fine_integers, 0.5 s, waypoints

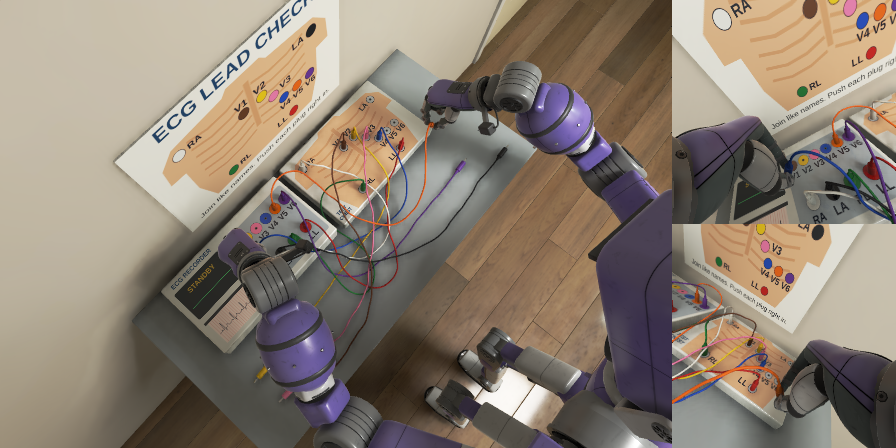R 579 -273 143, 3 11 -99, 99 10 4, 0, tips 14 37 124, 16 58 126, 7 45 63, -10 43 55. L 669 194 158, 3 -11 -99, -100 -4 -3, 1, tips 14 -35 124, 16 -57 125, 7 -45 63, -11 -43 56. Base. Camera 401 243 1054, 20 -21 -96, -75 -66 -1
57909,-27301,14267,-20668,-22894,-1548,0,1369,3652,12444,1623,5830,12590,663,4468,6300,-995,4293,5545,66902,19443,15822,22217,-21347,1486,81,1373,-3494,12418,1599,-5665,12526,678,-4485,6292,-1056,-4289,5575,0,0,0

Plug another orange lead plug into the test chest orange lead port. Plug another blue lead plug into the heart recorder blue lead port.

64688,-25568,13616,-18751,-20263,-4713,0,1748,5707,11684,1945,3890,11842,659,4473,6297,-996,4324,5606,71711,14173,15152,19910,-19232,5012,0,1597,-5448,11715,1928,-3739,11733,675,-4484,6279,-1057,-4292,5568,3,6,3
